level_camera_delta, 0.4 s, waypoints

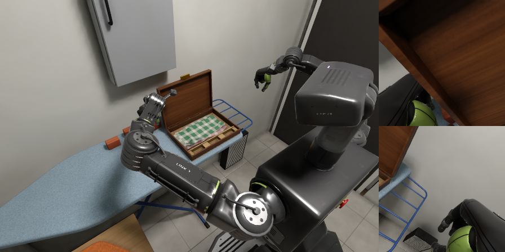R 356 580 921, 0 100 -1, -58 0 82, 10, tips 15 29 124, 16 64 125, 7 44 74, -10 40 66, -21 39 59. L -183 666 779, 7 99 15, 68 6 -73, 29, tips 15 -16 124, 15 -78 125, 7 -44 75, -10 -40 66, -22 -39 60. Base. Camera 1626, -1 67 74, 100 1 0

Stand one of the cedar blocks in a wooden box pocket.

R500500500500500500501t500500500i500500500r500500500l501500500 L493529517497497496501t500500500m500500500r500500500l500500500 B500500500
